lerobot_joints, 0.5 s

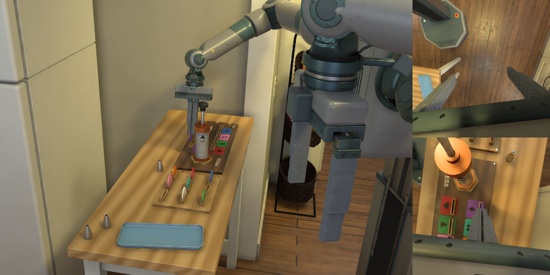R joints 84 88 -111 103 -82 56 -64, 427 -551 874, 7 25 -97, 95 -30 0, 2. L joints 5 108 16 131 -62 94 -136, 352 433 1215, 0 0 -100, 0 100 0, 128. Torso joints 780. Base. Camera 564 931 1548, -12 -90 -42, -99 11 3
{"right_j1.pos": 84.2, "right_j2.pos": 88.5, "right_j3.pos": -111.5, "right_j4.pos": 103.2, "right_j5.pos": -81.9, "right_j6.pos": 56.1, "right_j7.pos": -63.5, "right_grip.pos": 1, "left_j1.pos": 5.4, "left_j2.pos": 107.9, "left_j3.pos": 15.9, "left_j4.pos": 131.1, "left_j5.pos": -62.4, "left_j6.pos": 93.6, "left_j7.pos": -136.3, "left_grip.pos": 100, "t1.pos": 779.7, "forward.pos": 0.0, "left.pos": 0.0, "turn_left.pos": 0.0}

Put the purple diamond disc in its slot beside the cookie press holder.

{"right_j1.pos": 83.3, "right_j2.pos": 88.4, "right_j3.pos": -112.0, "right_j4.pos": 103.0, "right_j5.pos": -82.1, "right_j6.pos": 54.9, "right_j7.pos": -63.8, "right_grip.pos": 0, "left_j1.pos": 5.5, "left_j2.pos": 107.9, "left_j3.pos": 15.9, "left_j4.pos": 131.1, "left_j5.pos": -62.4, "left_j6.pos": 93.6, "left_j7.pos": -136.3, "left_grip.pos": 100, "t1.pos": 779.6, "forward.pos": 0.1, "left.pos": 0.0, "turn_left.pos": 0.0}
